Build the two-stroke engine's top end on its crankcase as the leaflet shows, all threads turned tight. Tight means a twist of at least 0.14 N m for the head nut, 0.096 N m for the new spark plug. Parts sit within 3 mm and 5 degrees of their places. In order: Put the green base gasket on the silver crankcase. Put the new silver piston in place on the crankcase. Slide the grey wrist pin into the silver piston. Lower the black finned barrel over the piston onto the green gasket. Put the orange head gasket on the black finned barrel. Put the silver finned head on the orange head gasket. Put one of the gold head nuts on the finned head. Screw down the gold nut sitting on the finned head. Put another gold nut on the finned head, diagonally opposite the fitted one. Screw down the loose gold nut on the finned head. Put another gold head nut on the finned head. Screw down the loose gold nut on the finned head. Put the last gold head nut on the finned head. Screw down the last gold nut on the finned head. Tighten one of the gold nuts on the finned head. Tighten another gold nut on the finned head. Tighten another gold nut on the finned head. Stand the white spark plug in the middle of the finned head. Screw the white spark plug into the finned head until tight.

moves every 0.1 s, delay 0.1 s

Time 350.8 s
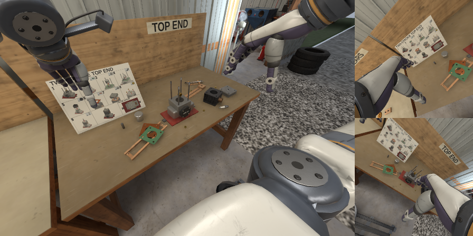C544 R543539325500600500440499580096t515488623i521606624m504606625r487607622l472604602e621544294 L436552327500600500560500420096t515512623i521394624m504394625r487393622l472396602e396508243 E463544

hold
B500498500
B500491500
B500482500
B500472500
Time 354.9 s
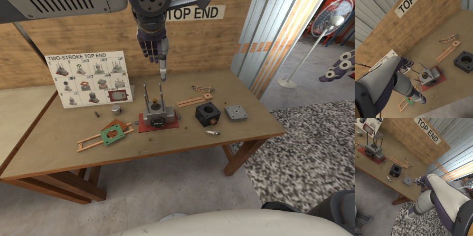C550 R588537288500600501492499600096t515488623i521606624m504606625r487607622l472604602e638542221 L498550347500600500509500400096t515512623i521394624m504394625r487393622l472396602e420506297 E495550

hold
hold
hold
hold
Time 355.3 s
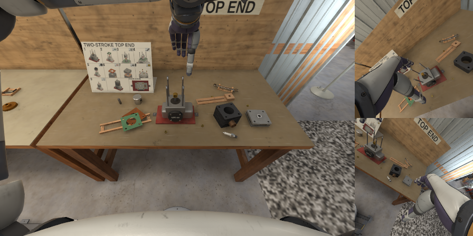C551 R593536280500600501500499600096t515488623i521606624m504606625r487607622l472604602e636541209 L508550347500600500500500400096t515512623i521394624m504394625r487393622l472396602e426506303 E500550

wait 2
R494499502500499504500
R487498504500499509500
R475496507500498518500
R465492508499497527500
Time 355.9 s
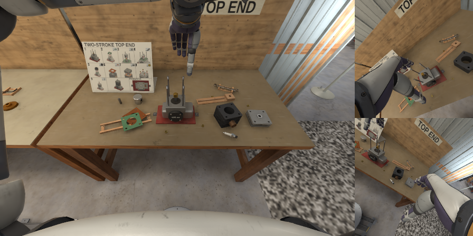C551 R589536281492600501499499600096t515488623i521606624m504606625r487607622l472604602e637542211 L508550347500600500500500400096t515512623i521394624m504394625r487393622l472396602e426506303 E500550

R457485508497496535500
R455479507495497539500
R456472505492497541500
R461467503489498541500
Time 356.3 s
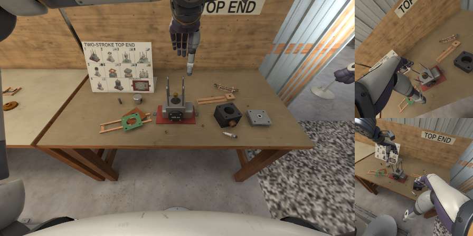C551 R567527284440579492493504600096t515488623i521606624m504606625r487607622l472604602e639544217 L508550347500600500500500400096t515512623i521394624m504394625r487393622l472396602e426506303 E500550

R467463503487498540500
R473460503485499540500
R480457504483499539500
R487456505481498538500
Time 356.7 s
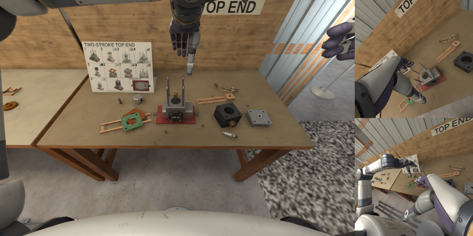C551 R555512285410539480485517598096t515488623i521606624m504606625r487607622l472604602e639545220 L508550347500600500500500400096t515512623i521394624m504394625r487393622l472396602e426506303 E500550

R493455508479498537500
R498456510478497536500
R504458514477497534500
R508460517475497534500
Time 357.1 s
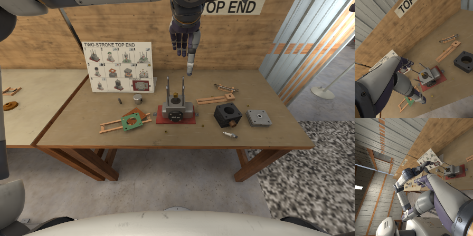C551 R553491288405482473468533589096t515488623i521606624m504606625r487607622l472604602e640546225 L508550347500600500500500400096t515512623i521394624m504394625r487393622l472396602e426506303 E500550

R513463520474496533500
R517467523474495532500
R520471527473495531500
R521475530472495531500
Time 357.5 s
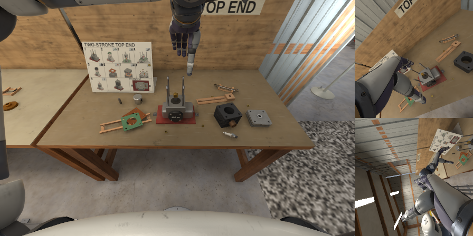C551 R560473298430429487442544569096t515488623i521606624m504606625r487607622l472604602e641547231 L508550347500600500500500400096t515512623i521394624m504394625r487393622l472396602e426506303 E500550

R523480534472494530500
R524486537471493530500
R525492539471493529500
R524497540470493529500
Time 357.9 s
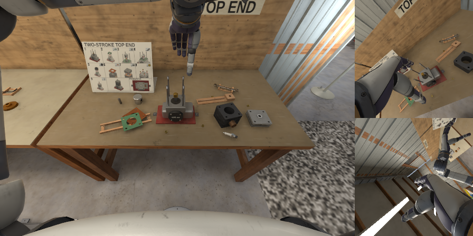C551 R572465314466407516419538545096t515488623i521606624m504606625r487607622l472604602e641549236 L508550347500600500500500400096t515512623i521394624m504394625r487393622l472396602e426506303 E500550

R523503542470493529500
R521509543470493528500
R519515544470493528500
R517519542470493527500
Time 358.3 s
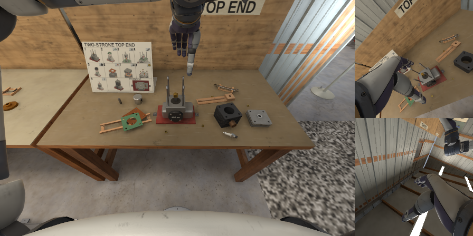C551 R582469333499416554404516523096t515488623i521606624m504606625r487607622l472604602e640550243 L508550347500600500500500400096t515512623i521394624m504394625r487393622l472396602e426506303 E500550

R514524539471493525500
R511525535473493524500
R508531534472494524500
R506537535469494525500
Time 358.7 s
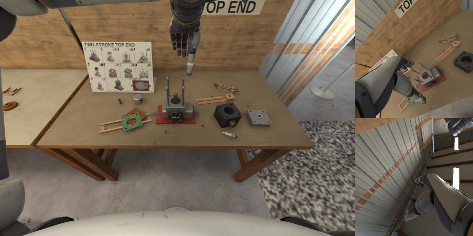C551 R587479348516442580401491513096t515488623i521606624m504606625r487607622l472604602e640550246 L508550347500600500500500400096t515512623i521394624m504394625r487393622l472396602e426506303 E500550

R502543534468494526500e497495509
R499546530468494526500
R496548525467495525500
R492550521467496524500
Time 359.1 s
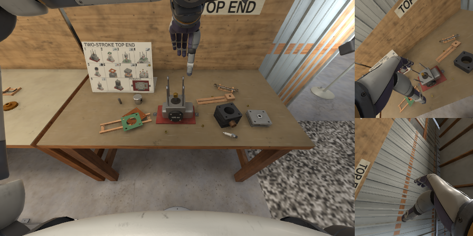C551 R588501363520497598410459518096t515488623i521606624m504606625r487607622l472604602e639548251 L508550347500600500500500400096t515512623i521394624m504394625r487393622l472396602e426506303 E500550

R488552517466497524500
R486553512466497524500
R484553506465498523500
R482553501464499522500
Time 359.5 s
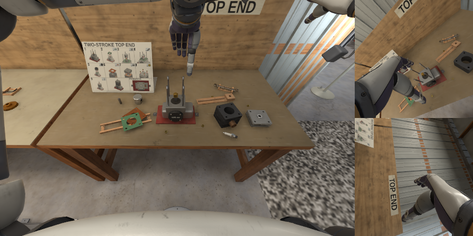C551 R582525368508549587426445538096t515488623i521606624m504606625r487607622l472604602e638548256 L508550347500600500500500400096t515512623i521394624m504394625r487393622l472396602e426506303 E500550

R480551495464500521500
R478549490463500519500
R478544486465501517500e496496511
R480536485469501514500e496496511
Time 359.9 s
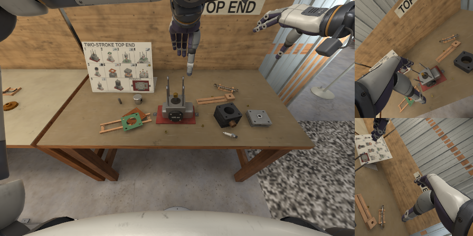C551 R572547363489585551441453566096t515488623i521606624m504606625r487607622l472604602e636548262 L508550347500600500500500400096t515512623i521394624m504394625r487393622l472396602e426506303 E500550

R486525486476501510500
R491517490484501506500
R495508494492500503500
R498503498497500501500
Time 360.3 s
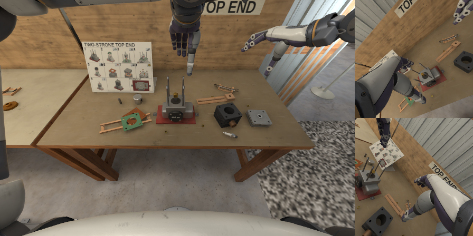C551 R567555358481594528446466577096t515488623i521606624m504606625r487607622l472604602e635548264 L508550347500600500500500400096t515512623i521394624m504394625r487393622l472396602e426506303 E500550

hold
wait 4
Rm500499500
Ri498500500m500485500r500492501l500499501
Ri496500500m500453485r500462496l502480507
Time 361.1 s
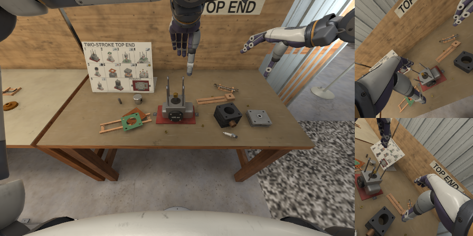C551 R567555358481594528446466577096t515488623i521606624m504605625r487607622l472604602e635548265 L508550347500600500500500400096t515512623i521394624m504394625r487393622l472396602e426506303 E500550

Ri495500500m501445465r502437471l505448498
Rm502458453r502446450l507438471
Ri498500500m502482464r502474451l505459452
Rr501495473
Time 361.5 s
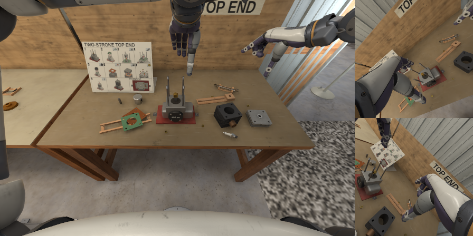C551 R567555358481594528446466577072t515488623i516604624m505546585r489541584l478543589e635548265 L508550347500600500500500400096t515512623i521394624m504394625r487393622l472396602e426506303 E500550

Rl500500485
Rr500500498l501500498
Rr500500498l501500498 Lm500501500
Li498500500m500515500r500508501l500501501
Rl500500498 Li496500500m500547485r500538496l502520507
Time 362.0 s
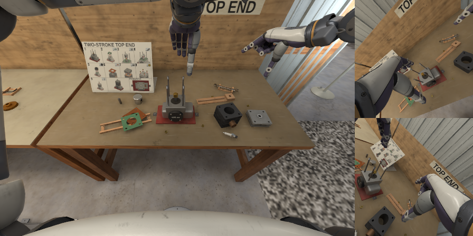C551 R567555358481594528446466577072t515488623i516605624m506543575r490540567l479539562e635548265 L508550347500600500500500400096t515512623i521394624m504395625r487393622l472396602e426506303 E500550

Rl500500499 Li495500500m501555465r502563471l505552498
Rr500501500l500500499 Lm502542453r502554450l507562471
Li498500500m502518464r502527451l505541452
Lr501505473l502514464
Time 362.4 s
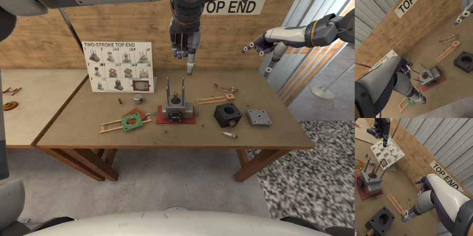C551 R567555358481594528446466577072t515488623i516606624m506543575r490540566l479539560e635548265 L508550347500600500500500400072t515512623i516396624m505454585r489459584l478457589e426506303 E500550

Ll500499485
Lr500499497l501500497
R500501500499501501500t500511501i500489501 L497503501t500489501i500511501l501500496
R498502500497502503500t500512501 L493507502500499500500
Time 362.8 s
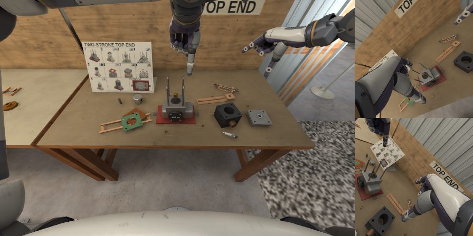C551 R567555358481594528446466577071t515488623i515605624m506543575r490540566l479539560e635548265 L508550347500600500500500400071t515512623i516395624m506457575r490460567l479461563e426506303 E500550

R496504502494503507500t500514501i500487501 L484517504500497500500t500487501i500513500
R493506504490505511500t500512500i500487500 L473527507500495500500t500490497i499513489
R491509505486508514500t500513500i500487500 L463537510500494500500t500488490i500514484
R489511505483510517500t500512500i500488500 L457543511500493500500t501487483i501511484e467519499
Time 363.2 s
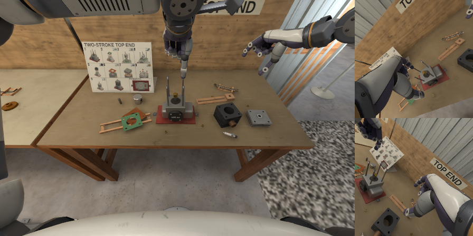C551 R566556359473594522453468582048t515503625i516589625m506543575r490540566l479539560e635548266 L502556349500600500504500400048t515497624i515412623m506457575r490459566l479461560e421509304 E500550

R488512505481512519500t500511500i500488500 L454545511500492500500i502510492e467520497
R488512505480512519500t500510500i500488500 L454546511500492500500t501490491i501503498e467522496
R488513505479512519500t500509500i500495500 L454546511500492500500t500497497i501504500e468525496
R488513505479513518500t500508500i500495500 L455546511500493500500t500497499i500502500e471525495
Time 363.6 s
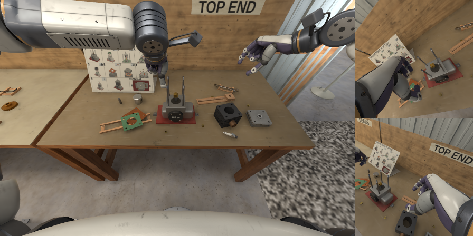C551 R559561360449586501476485596024t515519624i516572625m506543575r490540566l479539560e633550270 L481577354500600500516500401025t517482607i517426608m506457575r490459566l479461560e404520303 E500550

R487513505479513517500t500502499i500495499m500500499 L455546511500493500500i500502499e472524493
R487514505479513517500t501512497i501483496m500500497r500500498l500500498 L454546511500492501500t500494499i500506498m500500498r500500498l500499498
R486514504479513517500t500505499i500496499m500500499r500500499l500500499 L454546511501492500500t500499500i500502500m500500499r501500500l500500499
R486515504479513516500t501514497i501490497m500500498r500500498l500500498 L455546511501492500500t500496499i500504499m500500498r500500499l500500498
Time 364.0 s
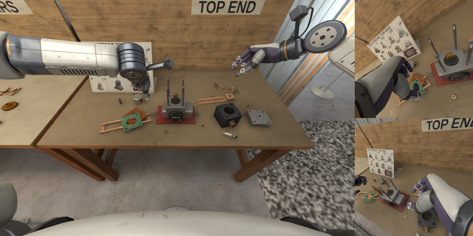C551 R553567362428569489495511599009t516528623i516561623m506543573r490540565l478539559e631551274 L463596358500600500526500404019t516478606i517430607m506457574r490459565l479461559e393531300 E500550

R485516504478513515500t499495502i499508503m500500502r500500501l500500501 L454546511500492500500t500501500i499497501m500500501r500500501l500500501e481524491
R485515504478513515500i499507502 L455545512500493501500e483521491
R486515504478514514500r500500502 L457543511501493500500e485521491
R486515503477514514500 L460541510501493500500i500499500e487520492
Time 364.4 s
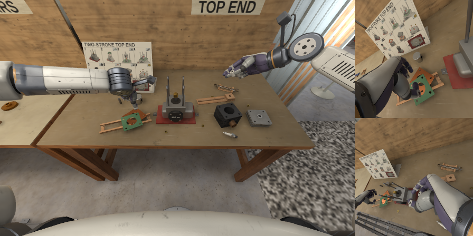C551 R546572363413547486507541591013t515527624i515566625m506543574r490540565l478539559e630553277 L444615363500600500536500407020t516478606i517429608m506457574r490459566l478461560e386540296 E500550

R485514503477514514500l501500500 L467532508500494500500
R485514503477514513500 L478521505500496501500
R486515502477514512500e495502508 L488512503
R486514502476514512500e495500508
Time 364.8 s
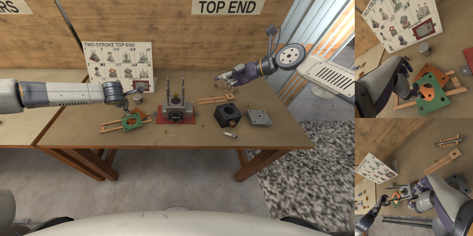C551 R540577365404526492513570570016t515525625i515568625m506543574r490540566l479539560e628555280 L432627366500600500543501410021t516478606i517428607m506457574r490459566l478461560e383545294 E500550

R486512502476514512500e495499508 L499501500
R486512501476514511500
R486512501476513510500
R486512501476513510500
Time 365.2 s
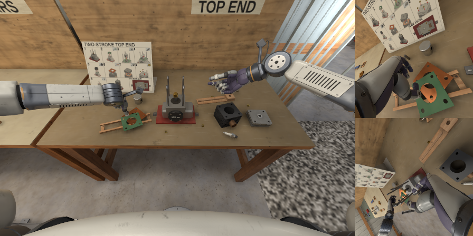C551 R534581366401509506511591539016t515525625i515568625m506543574r490540566l479539560e625555284 L431627366499600501543501410021t516478606i517428607m506457574r490459566l478461560e383545294 E500550

R487512502477513509500
R488510501479512508500
R491507501484509506500
R494505500489506504500
